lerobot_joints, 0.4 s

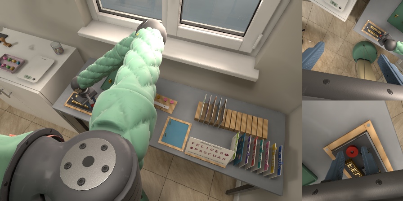R joints 78 8 -127 94 71 -53 -137, 593 115 806, 0 0 -100, -81 59 0, 35. L joints 114 69 -100 112 102 -98 44, 678 426 1415, 0 0 -100, 0 -100 0, 110. Torso joints 916. Base. Camera 46 -337 1783, 51 7 -85, 7 -100 -4
{"right_j1.pos": 77.6, "right_j2.pos": 7.6, "right_j3.pos": -127.1, "right_j4.pos": 93.8, "right_j5.pos": 70.8, "right_j6.pos": -53.4, "right_j7.pos": -137.1, "right_grip.pos": 31, "left_j1.pos": 114.3, "left_j2.pos": 68.8, "left_j3.pos": -100.4, "left_j4.pos": 112.4, "left_j5.pos": 102.4, "left_j6.pos": -97.9, "left_j7.pos": 43.7, "left_grip.pos": 100, "t1.pos": 915.5, "forward.pos": 0.0, "left.pos": 0.0, "turn_left.pos": 0.0}

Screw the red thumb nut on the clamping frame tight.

{"right_j1.pos": 77.2, "right_j2.pos": 7.3, "right_j3.pos": -127.5, "right_j4.pos": 93.0, "right_j5.pos": 70.9, "right_j6.pos": -53.0, "right_j7.pos": -140.1, "right_grip.pos": 0, "left_j1.pos": 114.3, "left_j2.pos": 68.8, "left_j3.pos": -100.4, "left_j4.pos": 112.4, "left_j5.pos": 102.4, "left_j6.pos": -97.9, "left_j7.pos": 43.7, "left_grip.pos": 100, "t1.pos": 915.4, "forward.pos": 0.0, "left.pos": 0.0, "turn_left.pos": 0.0}
